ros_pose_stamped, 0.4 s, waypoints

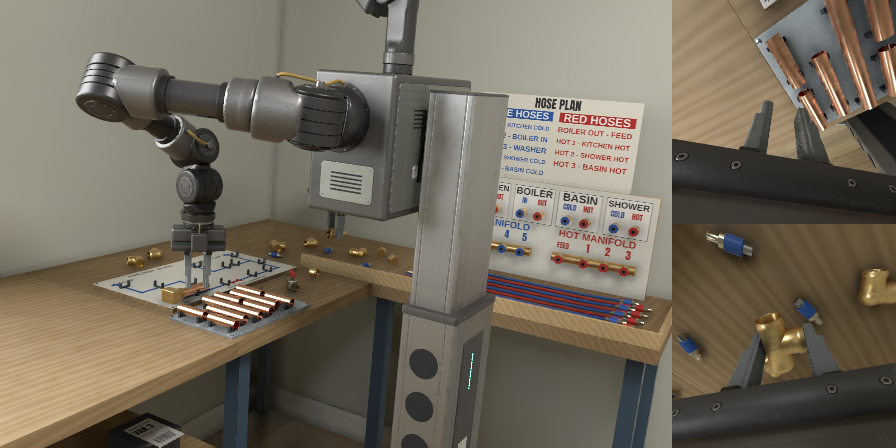R 500 -526 63, 0 -1 -100, 90 -43 0, 41. L 369 228 92, 0 0 -100, -68 -73 0, 25. Base. Camera -640 1303 542, 52 -83 -20, -84 -54 7
right_pose: {position: {x: 0.5005, y: -0.5262, z: 0.0625}, orientation: {x: 0.847, y: 0.532, z: -0.002, w: 0.003}}
right_gripper: {position: 0.0414}
left_pose: {position: {x: 0.3687, y: 0.2282, z: 0.0923}, orientation: {x: 0.931, y: -0.365, z: -0.001, w: 0.002}}
left_gripper: {position: 0.0254}
base: {forward: 0.0000, left: 0.0000, turn_left: 0.000}

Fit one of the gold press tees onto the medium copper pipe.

right_pose: {position: {x: 0.5032, y: -0.3725, z: 0.0633}, orientation: {x: 0.811, y: 0.585, z: -0.001, w: 0.000}}
right_gripper: {position: 0.0314}
left_pose: {position: {x: 0.3685, y: 0.2283, z: 0.0922}, orientation: {x: 0.931, y: -0.366, z: -0.001, w: 0.002}}
